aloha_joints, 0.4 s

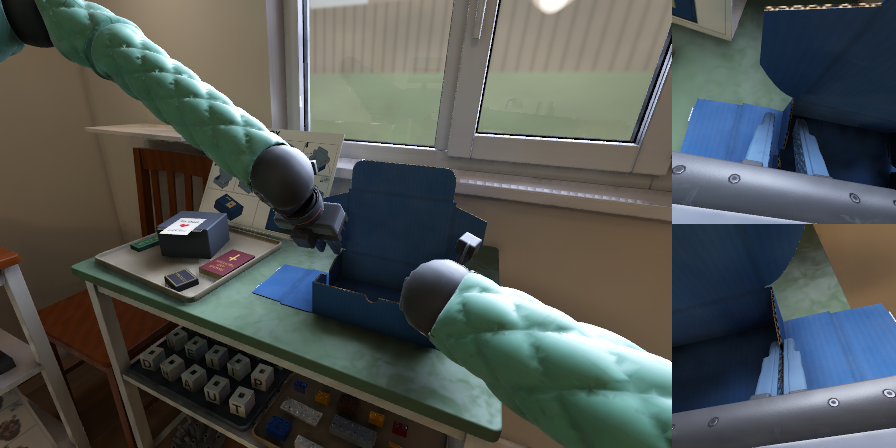R joints 85 69 -95 124 32 -51 69, 786 -327 796, 81 12 -57, 15 -99 0, 3. L joints 117 13 -120 109 66 -66 113, 775 -105 850, 63 2 -77, 12 -99 6, 22. Torso joints 466. Base. Camera 305 -401 1121, 80 48 -37, 52 -85 2
[2.050, 0.227, -2.091, 1.907, 1.155, -1.146, 1.964, 0.20, 1.483, 1.201, -1.667, 2.158, 0.557, -0.891, 1.202, 0.02, 0.466, 0.000, 0.000, 0.000]

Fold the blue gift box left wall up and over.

[2.014, 0.463, -2.031, 1.985, 1.319, -0.958, 1.775, 0.00, 1.481, 1.202, -1.667, 2.156, 0.554, -0.888, 1.204, 0.00, 0.465, 0.000, 0.000, -0.001]
